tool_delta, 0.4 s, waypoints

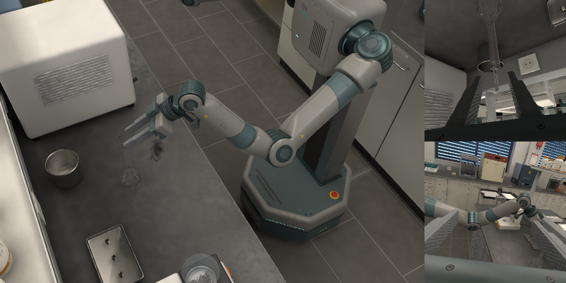R 41 800 1298, 16 14 -98, -98 -7 -17, 128. L -238 1048 849, -74 67 -2, 4 1 -100, 45. Camera 2195, 1 78 62, 100 -1 0

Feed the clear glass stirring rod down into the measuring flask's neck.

R500499500500500500500 L488501419
